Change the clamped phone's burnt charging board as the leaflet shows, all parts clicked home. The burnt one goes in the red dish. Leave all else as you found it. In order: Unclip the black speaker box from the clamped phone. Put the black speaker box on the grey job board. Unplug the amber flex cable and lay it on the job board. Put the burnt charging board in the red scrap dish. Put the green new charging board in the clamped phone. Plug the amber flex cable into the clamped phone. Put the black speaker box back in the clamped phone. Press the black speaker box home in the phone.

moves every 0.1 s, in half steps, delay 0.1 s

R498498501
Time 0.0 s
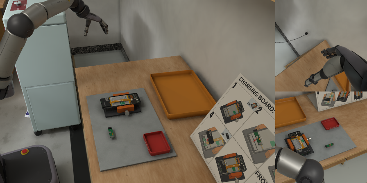C535 R446640567500600500592500540081t513490603i518589604m503590605r489590602e391600490

B500497499
B500488497
R499500498 B499477494
B498465491
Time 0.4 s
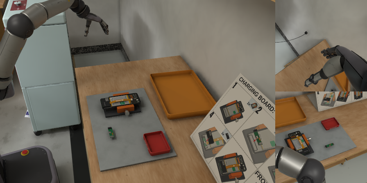C535 R447640565500600500592500540081t513490603i518589604m503590605r489590602e391600488

B497455488
B497446486
B497440484
B497435483
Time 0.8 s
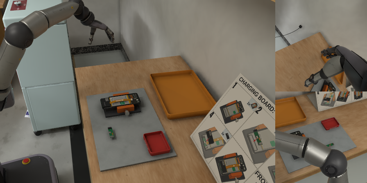C535 R456640540500600500593500536081t513490603i518589604m503590605r489590602e397600469

B496433483
B496433483
B496435483
B497439484
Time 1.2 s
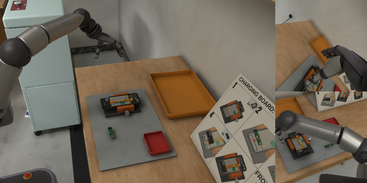C535 R468640506500600500595500531081t513490603i518589604m503590605r489590602e404600439

B497446486
B498454488
B498463490
B499474493
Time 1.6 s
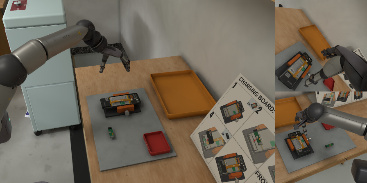C535 R475640480500600500596500527081t513490603i518589604m503590605r489590602e409600413

B499486496
hold
hold
hold
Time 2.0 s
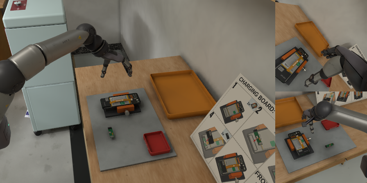C535 R476640473500600500596500526081t513490603i518589604m503590605r489590602e410600405

hold
hold
hold
hold
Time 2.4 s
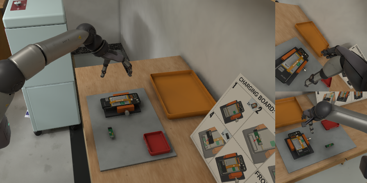C535 R476640473500600500596500526081t513490603i518589604m503590605r489590602e410600405

R490510499500506500500
R482520497500514500500
R468536494500526500500
R458546493500536500500
R451556490500544500500
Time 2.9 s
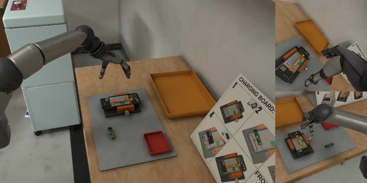C535 R474642473500600500598500521081t513490603i518589604m503590605r489590602e408599405

R449558489499548498500
R451558490499548498500
R454554491498546501500
R461544491498538501500e473494529
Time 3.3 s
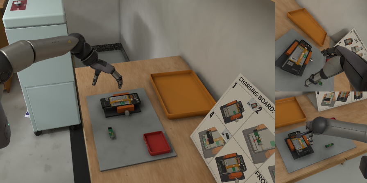C535 R467651472500600500600500497081t513490603i518589604m503590605r489590602e401596410

R471534492500526500500
R482520494500514500500
hold
R496504500
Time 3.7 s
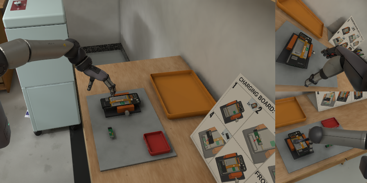C535 R462658470500600500598500480081t513490603i518589604m503590605r489590602e397595414

hold
hold
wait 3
R498498501
hold
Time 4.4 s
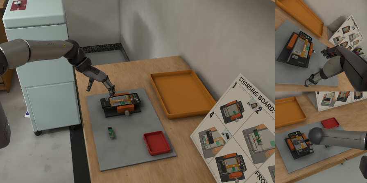C535 R461658470500600500598500479081t513490603i518589604m503590605r489590602e397595414

hold
Rm500499500
R499498503i498500500m500487500r500493501
Ri497500500m500460488r500468497
Ri496500500m501453471r501447476
R498500501i497500500m502463460r502453458
Ri498500500m502483468r502475460
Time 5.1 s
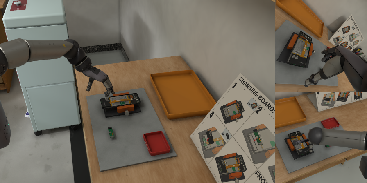C535 R461658471500600500598500479069t513490603i515589604m503554595r490559599e397595414

Rr501494477
hold
Rr500500495
R499504506500496500500t500507501i500492501m500500499
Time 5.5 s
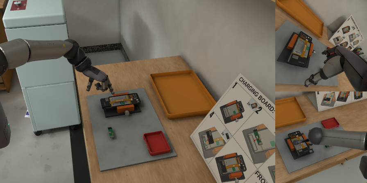C535 R461658471500600500598500479061t513490603i513589604m505537563r492533560e397595414

R500516514499488498500t500511498i499488496
R499532529500474496500t500512495i500489494
R500546542500458496500t500512488i500488486
R500556549500446493500t500511488i500490490
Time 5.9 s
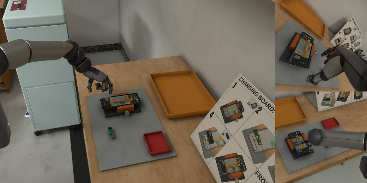C535 R461660472501600500599499484044t513500602i513576602m505537563r492534556e397595415

R499560552500438493500t500508494i500495497
R498558546500444493500t500506499i500497500m500500499r500500499
R498548534501458494500t500500499i500499499m500499500e525512503
R498536523501474497500t500502498m500499500e520510502
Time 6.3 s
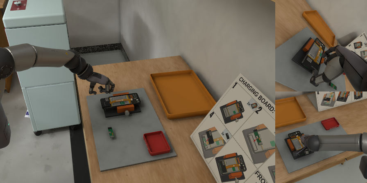C535 R462669480504600500599496514029t513511593i513568594m505537562r492534556e401597416

Ri500499498m500500501e512506500
Rt500505498i501496498m500500499
Rt500501499i500499499m500501500r500500501
hold
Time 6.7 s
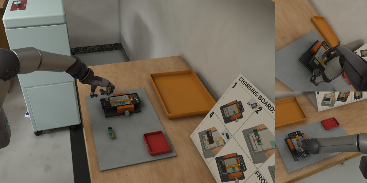C535 R462674483505600501597495525025t513513591i513566591m505536563r492534555e403598417

Ri500502501
Rt500499500
R502500499
R505504497
R508508497
R510510496
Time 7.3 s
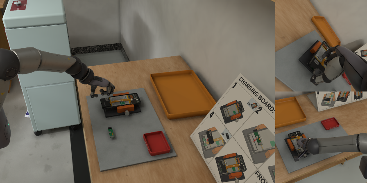C535 R462674483505600501597495525026t513513590i513566592m505537562r492534556e403598417

R510510496
R508510497
R506510499
R503512498
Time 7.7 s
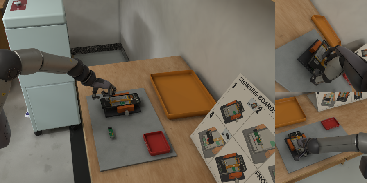C535 R463676482505600501597495525026t513513590i513566592m505537562r492534556e404599417

R502514499
R500516500
R498516501
R498516501
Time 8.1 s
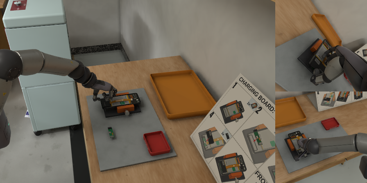C535 R464678482505600501597495525026t513513590i513566592m505537562r492534556e404599418

R498514501
R498514501
hold
R498498501
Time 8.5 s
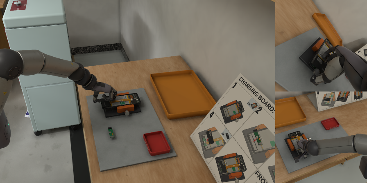C535 R464680482506600501597494525026t513513590i513566591m505537562r492534556e404600420

hold
hold
hold
Ri499500500
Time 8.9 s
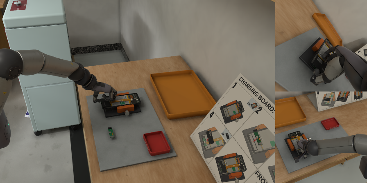C535 R464680482505600501597495525026t513513590i513566591m505537562r492534556e404600420

hold
Rt500503500i500496500
Rt501504500i501495500
hold
Ri501495500
Ri500495500
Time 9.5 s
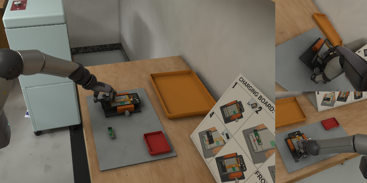C535 R464680482505600501597495525020t514516590i514562591m505537562r492534556e404600419

Rt500501500i500495500
Rt499498500i500495500
Rt499500500i500499500
Rt500503499i500497498m500500498r500500498
Rt500504499m500500497
Rt501505499i501496498r500500497
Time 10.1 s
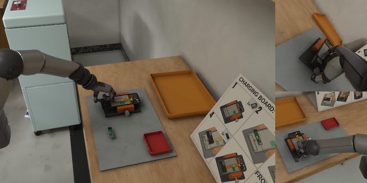C535 R464680482505600501597495525018t513517590i514557592m505537562r492534556e404600419

Rt500503500i501495499m500500497
Rm500500497r500500498
R501502502499500506500r500500498
R501504502497500514500m500500497r500500498
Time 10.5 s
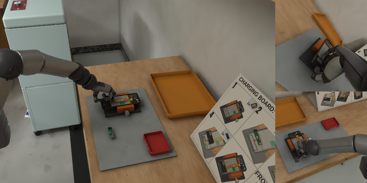C535 R464679482505600501597495525016t514519590i514558592m505537558r492534553e404600419

R501504502494500520500
R501504502493500523500m500500498r500500498
R501506502493500523500
R500506500494498520500
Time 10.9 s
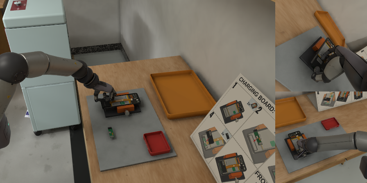C535 R464679482497600499597503525016t514519591i514558591m505537555r492534551e409602417

Rt500503498m500500499r500501499
hold
R497506499499500506500
hold
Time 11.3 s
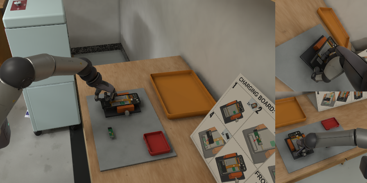C535 R464679482489599497596511526016t514518592i515557591m505537554r492535549e413604415

hold
hold
R498506501501500494500t500502499i500498500
R497504499502500487500t500501500i500499500
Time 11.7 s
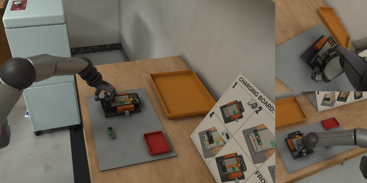C535 R464679482488599497596512526016t514518592i515557591m505537554r492535549e413604415

R496502500505500481500t500499500i500501500
R497500499506500480500t500497500i500503500
R497498499505500481500t500495500i500504500
R499496498504500483500t498493500i499507500m500500502r500500501
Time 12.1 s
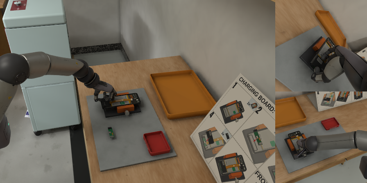C535 R464679482498600499597503526018t514517591i514559591m505537554r492535549e409602417

R500488496503500489500t499496500m500499505r500499504
R501484490503500493500i499504501m500499506r500499505
Rm500500505r500499505
R500492493m500500503r500500503
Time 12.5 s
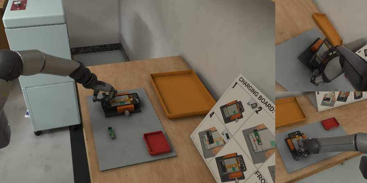C535 R464678481504600501597496526026t513512591i513565591m505536559r492534553e405599418

Rm500501502
Rt500501499
Rm500500501
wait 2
R501504502498500501500
R501510502498498504500
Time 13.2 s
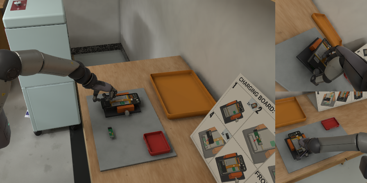C535 R464677480504600501597496526025t513513590i513566592m505536562r492534555e404599417

R501512502
R500512500
hold
R498504501
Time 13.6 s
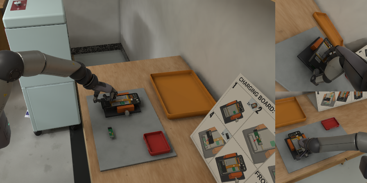C535 R464679480502600500596498527025t513513590i513566592m505536562r492534555e406600417

Re507502496
hold
hold
hold
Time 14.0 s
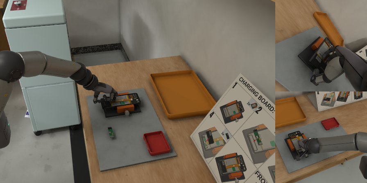C535 R464679480502600500596498527025t513513590i513565592m505536562r492534555e406600417

Ri500501500
Rt501503500i501496500
Rt501504500i501495500
hold
Rt500503500i500495500
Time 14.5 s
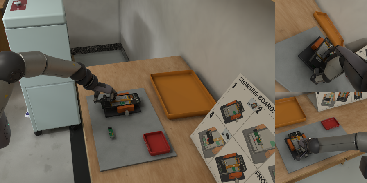C535 R464680480502600500596498527021t514516590i514562591m505536562r492534555e407600417

Ri500495500
Rt500502500i500495500
Rt500498500i500499500
Rt500499500m500500499
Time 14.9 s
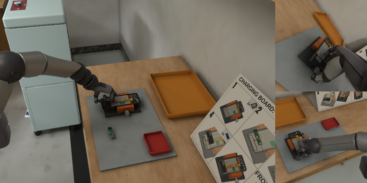C535 R464679480502600500596498527017t514517590i514558592m505536562r492534555e407600417

Rm500500498r500500499
Rt500502500i500498500r500500498
Rm500500498
hold
Ri500498499
R500498500
R500496500
R500494500
R498492501
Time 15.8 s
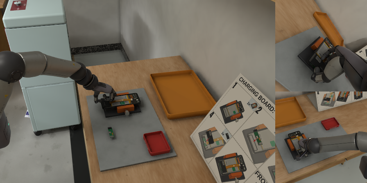C535 R464679480502600500596498527017t514517591i514557592m505536559r492534553e407600416

R498488501
R498484501
hold
hold
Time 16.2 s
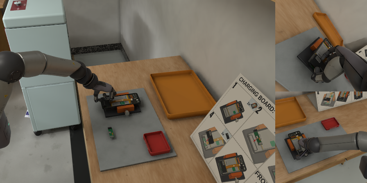C535 R464678480502600500596498527016t514518591i514557591m505536559r492534553e406600416

R500496500
hold
hold
hold
R499494487
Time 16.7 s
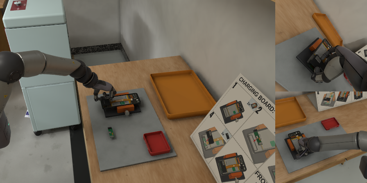C535 R464677480502600500596498527016t514518591i514556591m505536559r492534553e406600415

R499488472500502500500
R500484451498504501500
R498486433497506502500
R500490420497506502500
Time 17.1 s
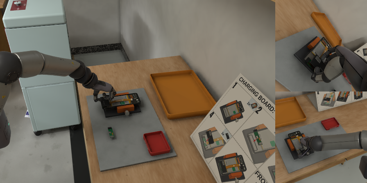C535 R464676477502600500597498526016t514518591i514556591m505536559r492534553e405598413

R500496413497506502500e487486437
R500508413497506502500e489490441
R499522418497506502500
R499544437497506502500
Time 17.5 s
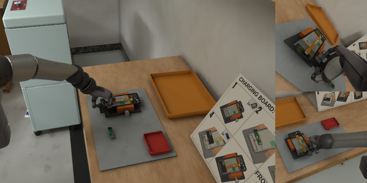C535 R464675464501600499597499523016t514518591i514556591m505536559r492534553e403596404

R500558458497506502500
R499560479
R499552491497504502500
R498536497
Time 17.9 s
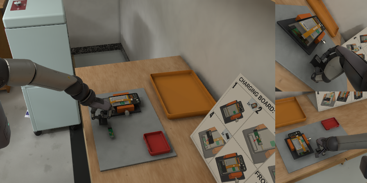C535 R464682455500600497598501520016t514518591i514556591m505536559r492534553e402596403

R499522498
hold
hold
hold
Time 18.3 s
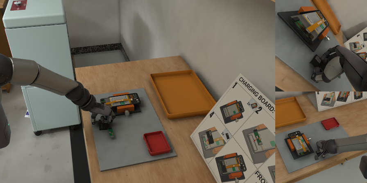C535 R464687455499600496598502519016t514518591i514556591m505536559r492534553e403596407

hold
hold
R498498501t500498500i500504501m500500501r500500501
Rt500496500i499508500m500500502r500500502
R499496503t500495500i499509500m500500503
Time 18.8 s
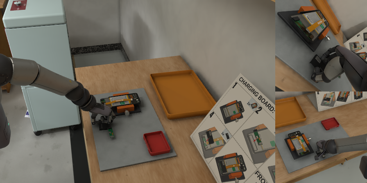C535 R464687455499600496598502519017t514517591i514558591m505536560r492534553e403596407

R499492503
R501490502t499498500r500500501
R500482500
R498476501500498500500
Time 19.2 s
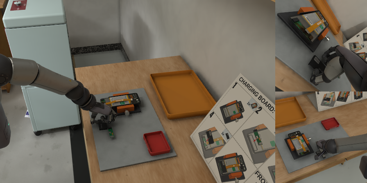C535 R464686455499600496598502519026t513513591i513565591m505536562r492534555e403596406

R498470501500490500500
R498466501500478500500
R499460503501460502500e523512420
R501454506501444502500e538528399
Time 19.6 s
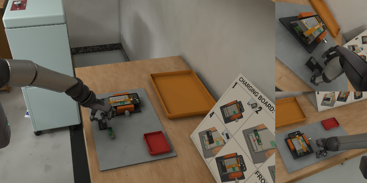C535 R464682455499600496597502525026t513512591i513565591m505536562r492534556e403596402

R508450516503432501500
R515450528503426501500
R521460541503424501500
R526472550503424501500
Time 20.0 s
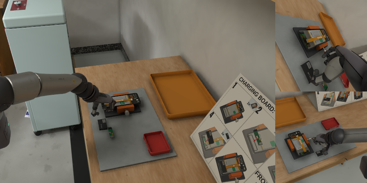C535 R465674458500600497582502557026t513512591i513565591m505536562r492534556e409601387

R529484555503424501500
R530490556503422501500
R531496558503422501500
R531498558503422501500
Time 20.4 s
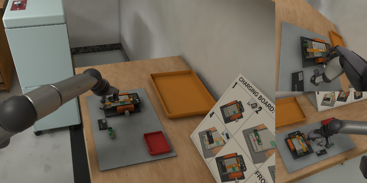C535 R470672466500600498552502585026t513512591i513566591m505536562r492534556e422613382

R530500559503422501500
R528502560503422501500
R525502555504422500500
R522506547504426500500
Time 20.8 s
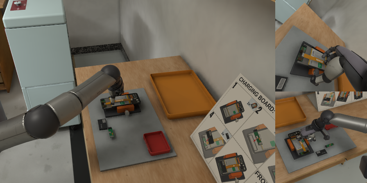C535 R475672475500600498513502599026t513512591i513566591m505536562r492534556e433626389

R515508535503442501500
R508512524503460501500
hold
hold
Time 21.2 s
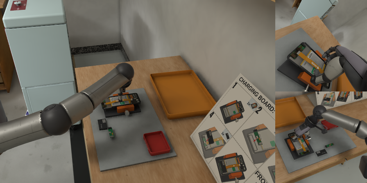C535 R478673481499600500482500598026t513512591i513566591m505536562r492534556e438634401

hold
hold
hold
R498510501t501504500i500496500
R496520500t502510500i501492500
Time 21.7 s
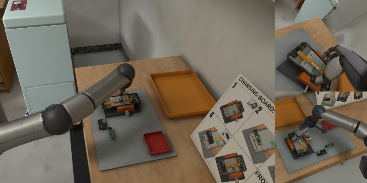C535 R478674481499600500480500598026t513512591i513565591m505536562r492534556e438635402

R497526499t500504499i500496499m500500499r500500499
R497524499t500501500i500498500m499500500r499500500e507518493
R498518501499498498500t500505500i500496501m499500500r500500501e505514497
R498514501t500501499i501494499m500500499r500500499
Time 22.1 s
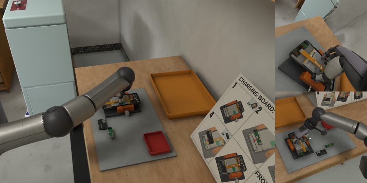C535 R478678481499600500480500598018t513518590i514560591m505536562r491534555e439637402

Rt500501500i500498500m501500500r501500500
R498504501500500500500t501502500i500498500
Rt500502500i500498500
Rt501509497i502491496m500500498r500500498
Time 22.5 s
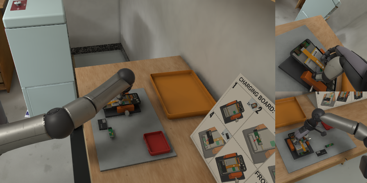C535 R478679481500600500479500598013t514521590i514556591m506536562r492534555e439638401

Rt500501500i500499500m499500500r499500500
Rt501506498i501495498m500500499r500500499
Rt500500502i499499503m500500502r500500501
Rt500502501i500497502r500500501
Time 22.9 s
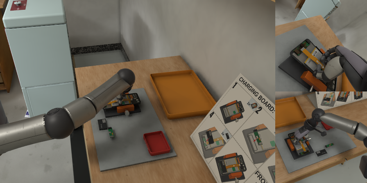C535 R478679481500600500479500598005t514526589i515551590m505536561r492534554e439638401

Rt500497501i500497502
Ri501495500
Ri501495500
Ri500499500
